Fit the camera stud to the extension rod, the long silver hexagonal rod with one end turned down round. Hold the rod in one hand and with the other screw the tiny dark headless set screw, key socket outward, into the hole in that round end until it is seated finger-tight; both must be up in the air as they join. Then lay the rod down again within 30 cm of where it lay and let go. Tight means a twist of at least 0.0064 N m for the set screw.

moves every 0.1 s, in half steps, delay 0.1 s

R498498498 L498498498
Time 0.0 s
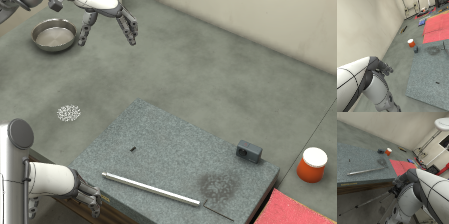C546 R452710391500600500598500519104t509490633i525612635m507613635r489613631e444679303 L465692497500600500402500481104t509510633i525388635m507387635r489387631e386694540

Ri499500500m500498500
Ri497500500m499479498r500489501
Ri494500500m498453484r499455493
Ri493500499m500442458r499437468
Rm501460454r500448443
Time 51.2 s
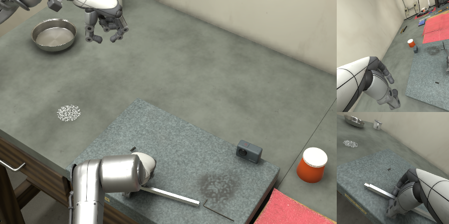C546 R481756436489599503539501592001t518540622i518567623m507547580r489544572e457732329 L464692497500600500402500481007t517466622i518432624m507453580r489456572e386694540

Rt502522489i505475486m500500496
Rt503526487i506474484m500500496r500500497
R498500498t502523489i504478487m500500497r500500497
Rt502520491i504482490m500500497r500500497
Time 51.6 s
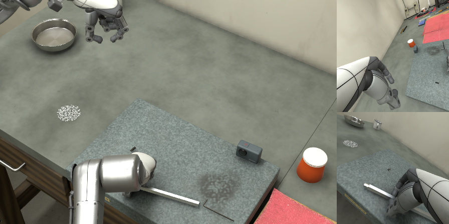C546 R482756436489599503539501592000t518541621i519562622m507547575r489544568e457732329 L464692497500600500402500481007t517466622i518432624m507453580r489456572e386694540

Rt501516494i503485493m500500497r500500497
Rt500512495i502489495m500500497r500501497
Rt500509497i501492497
Rt500505499i500496499m500500501r500501500
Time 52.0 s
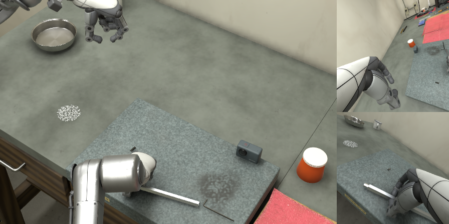C546 R482756436489599504539501592000t518540622i519563623m507547572r489544564e457732329 L464692497500600500402500481007t517466622i518432624m507453580r489456572e386694540

Rt500504499i501497499m500500503r500500502
hold
R498498498502500502500t500504498m500500502r500499503
R498496498501500504500t500504499i500496499m500500502
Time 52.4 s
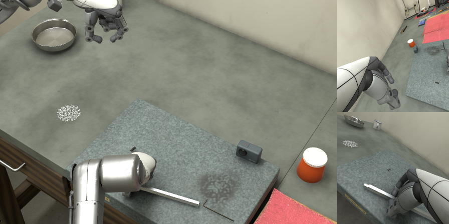C546 R482756436488599504539501592000t518540622i519564623m507547575r489544566e457732329 L464692497500600500402500481007t517466622i518432624m507453580r489456572e386694540

R499494496501500504500t500504499
R499490496501500504500t500504499
R498490498503500505500t500505498i501495498
R500488498503500505500t500505498
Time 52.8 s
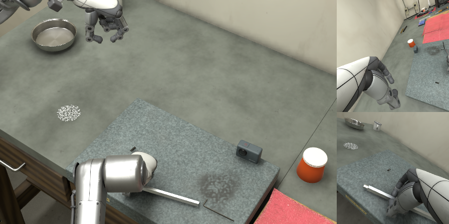C546 R481755436485599505539502592000t518540622i519563623m507547576r489544568e457731329 L464692497500600500402500481007t517466622i518432624m507453580r489456572e386694540

R500488498503500505500t500506498i501494498
R501488496503500507500t500507498
R501488496503500507500t500508497i501493497m500500499r500501499
R501486496503500507500t500509496i501492496
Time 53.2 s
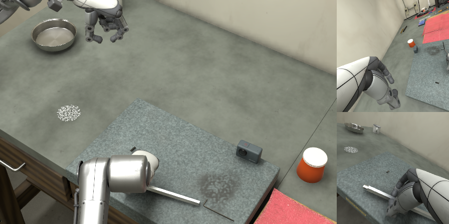C546 R482753436481598507539502592000t518540622i519563624m507547576r489544568e458731329 L464692497500600500402500481007t517466622i518432624m507453580r489456572e386694540

R501486496503500507500t500510496i501491496
R501486496503500509500t500511496i501490496m500500499
R501484496503500509500t501511495i502489495r500500499
R503480496504500511500t501513495i502488495
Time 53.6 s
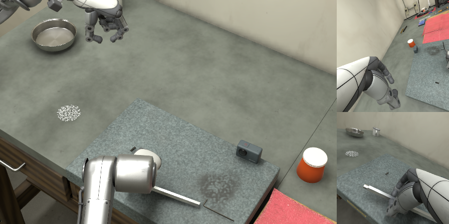C546 R482750436474596508539502592000t518540623i519563624m507547575r489545566e458730329 L464692497500600500402500481007t517466622i518432624m507453580r489456572e386694540

R503478496504500511500t501514494i503487494m500500499
R505478497506500513500t501514494r500500499
R505478495505500515500t501515493i502486492
R507474495505500515500t501515493i501485492m500501499 L499500496500502500500
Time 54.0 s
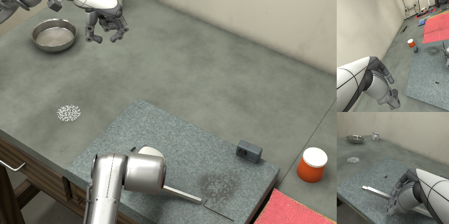C546 R483746436465593512539503592000t518541623i520562624m507547574r489545565e458729330 L464692497500600500402500481007t517466622i518432624m507453580r489456572e386694540

R503464496t501516493r500500499 L503514486500508500500e495500503
R501450494t501517492i503484491 L507532475498518500500e491504506
R503428484504504503500t501518492i503483491m500500499 L511554461496528501500e497522508
R509412471511508506500t502519491i504483490 L517574452494538501500e507542505
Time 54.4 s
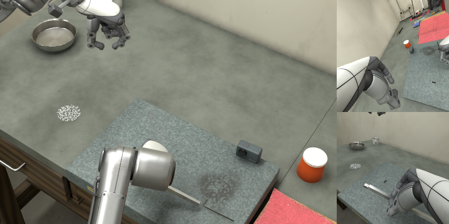C546 R484736435461591514539502592000t518541623i520562624m507548573r489545564e459724330 L466698493499600499400499492007t517466622i518432624m507453580r489456572e384695541

R520404447522516512500t501519491i502482490m500500499r500501499 L523590441491546503500e522566500
R528406422529522518500t502520491i500482489m500500499 L524598433491550503500e531584496
R533414408535524521500t502522490i504481489 L527602430492552501500e534584490
R531424408535524523500t502522489m500500499r500500499 L524600433492552501500
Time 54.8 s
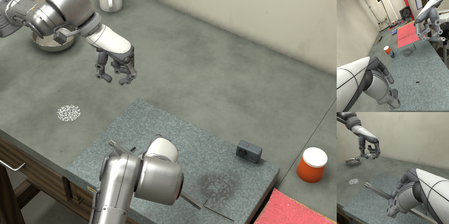C546 R489717422455581537552490585000t518540623i519562624m507548571r489546563e456722317 L471718480496600494404498527007t517466622i518432624m507453580r489456572e389709540

R528434416533524520500t502523488i504480488 L521594441492548501500
R523442427529520518500t502524487i504479487 L520586449494540501500
R520456437525518517500t502524487m500500499 L513580460496530501500
R518470444522516514500t503525487i504478486r500500499 L509574473496522501500
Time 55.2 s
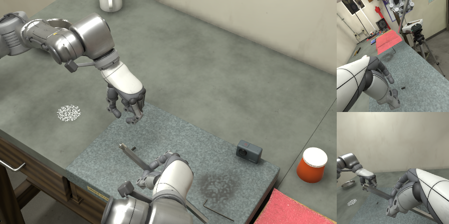C546 R495704407453565560566481572000t518541623i520562624m507548571r489545563e451726305 L476737469493599492416499554007t517466622i518432624m507453580r489456572e394722537

R515476452518514511500t502525487i503477485 L503564486498512500500
R511480461515510509500t503526486r500501499 L499552494
R507482471513508508500t503527485i505476484m500501499 L498538498
R506486479509506506500t503527485 L498528500498500500500
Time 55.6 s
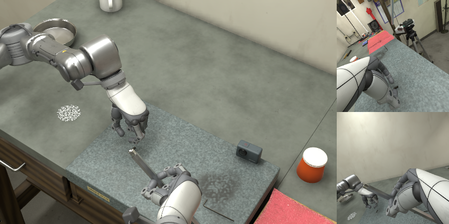C546 R498699399454553571574479564000t518541623i520562624m507548570r489546561e448729298 L476749467492599491419499559007t517466622i518432624m507453580r489456572e394729536

R502492488t503528484i505475483 L498514502
Rt503529484i505474483m500500499r500500499 L498504502500500500500
R496498501500500500500t503529483i505474482
Rt504529483
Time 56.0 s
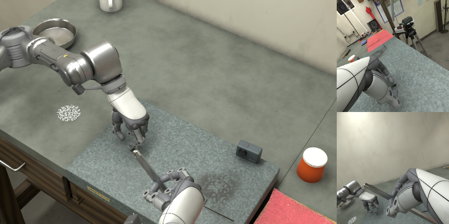C546 R499699398454552572575478563000t518541623i519562624m507549568r489546561e448729297 L477751467492599491419499559007t517466622i518432624m507453580r489456572e394730536

R498498500t503529483
Rt503529484i505474482
Rt503529484 L498498502
Rt503529483m500500499
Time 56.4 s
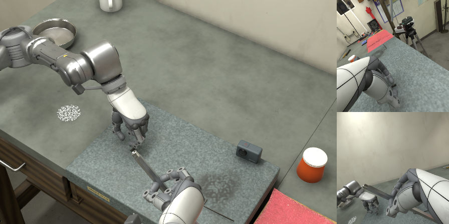C546 R499699398454551572575479563000t518540623i519562624m507549568r489546560e448729298 L477751467492599491419499559007t517466622i518432624m507453580r489456572e394730537

Rt503529483
Rt503529483
Rt503529483
Rt503529483
Rt503529483 L504502499500498500500
Rt503529483e500496500 L515506497500494500500
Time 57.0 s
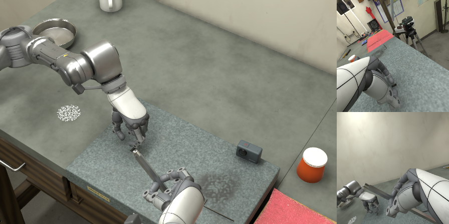C546 R499699398454551572575479563000t518540623i519562624m507549567r489546560e448729298 L477751467492599491419499559007t517466622i518432624m507453580r489456572e394731536

Rt503529483 L521512496500492500500
Rt503529483 L519516495500492500500
Rt503529483 L511518496500494498500
Rt503529483 L502516498
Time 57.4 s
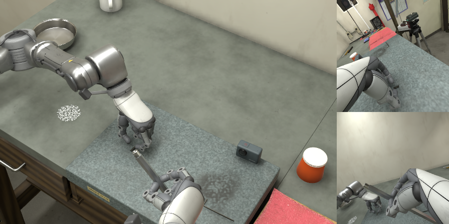C546 R499699398454551572575479563000t518540623i519562624m507549567r489546560e447729297 L481755466493599490416499554007t517466622i518432624m507453580r489456572e396732534

Rt503529483 L498510500
Rt503529483 L498504500500500500500
Rt503529483
Rt503529483
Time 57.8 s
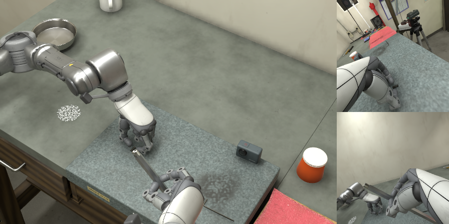C546 R499699398454551572575478563000t518540623i519562624m507549567r489546560e447729297 L481756466493599490416499554007t517466622i518433624m507453580r489456572e396733534

Rt503529483
Rt503529484
Rt503529484 L496500499
Rt503529483 L496502499
Rt503529483 L498504500
Rt503529483 L498504500
Rt503529484
Rt503529484
Rt503530483 Li499499501
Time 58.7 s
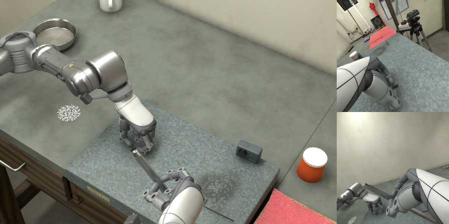C546 R499699398454551572575478563000t518540623i519562624m507549567r489546560e447729297 L481757466493599490416500554006t517466622i518433623m507453580r489456572e396734534

Rt503530483
Rt503529483
Rt503529483
Rt503529483 Lt500497500i500502501
Rt503530484i505474483 Lt501495500i501504501
Rt503530484
Rt503529483 L496502501t501495500i501505500
Rt503529483i505474482 Lt501495500i500505500
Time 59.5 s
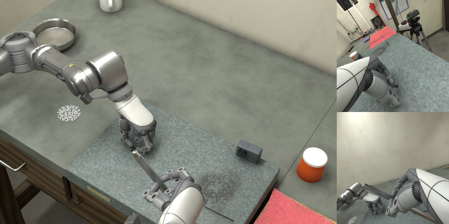C546 R499699398454551572575479563000t518541623i520562624m507549567r489546560e447729297 L481756466493599490416500554000t518461622i519437624m507453580r489456572e396734534

Rt503529483 Lt501495500
Rt503529483 Lt501495500i500504500
Rt503529483 Lt500499500i500502500
Rt503529483 Lt500498499i500502499m500500499r500500499
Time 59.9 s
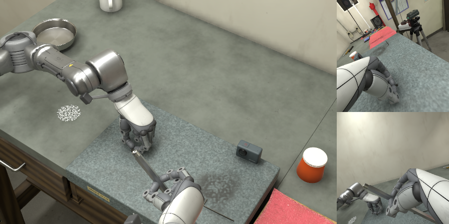C546 R499699398454551572575478563000t518541623i519562624m507549567r489546560e447729297 L481756466493599490416499554000t518456623i519440624m507453580r489456572e396734534

Rt503529483 Lt500496498i500504498m500500497r500500497
Rt503529483 Lt500496498m500500496
Rt503529483 Lt500496498r500500497
Rt503529483 Lt500496499i501504499m500500497r500500497
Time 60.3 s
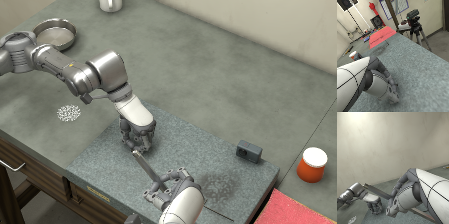C546 R499699398454551572575479563000t518541623i519562624m507549567r489546560e447729297 L481757466493599490416499554000t519456622i519441623m507453577r489456569e396734534

Rt503529483 Lt500496499m500500497r500500497
Rt503529483 Lt500496499m500500497r500500497
Rt503529483 Lm500500497r500499497
Rt503529483 L498498500
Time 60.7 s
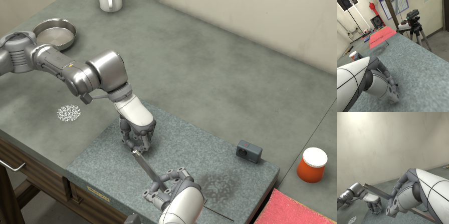C546 R499699398454551572575478563000t518541623i519562624m507549567r489546560e447729297 L481757466493599490416499554000t519456622i520441623m507453573r489456565e396734534

Rt503529483 L498494500m500499497r500499498
Rt503529483 L498490500
Rt503529483 L498484500
Rt503529483 L496480499
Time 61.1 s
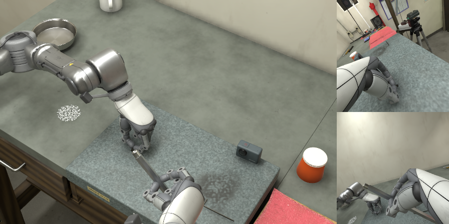C546 R499699398454551572575479563000t518541623i519562624m507549567r489546560e447729297 L481755466493599490416499554000t519456622i520441624m507452570r489455563e396733534

Rt503529483 L496470499
Rt503529483 L498456502
Rt503529483 L496436491503498492500
Rt503529483 L491418472508494481500
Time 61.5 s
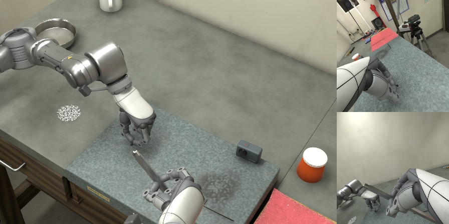C546 R499699398454551572575479563000t518541623i519562624m507549567r489546560e447729297 L481746466495599491416500554000t519456622i520441624m507452570r489455563e397728534

Rt503529483 L485406450516490466500
Rt503529483 L480404429523486453500
Rt503529483 L477406414526484444500
Rt503529483 L478410411527484440500
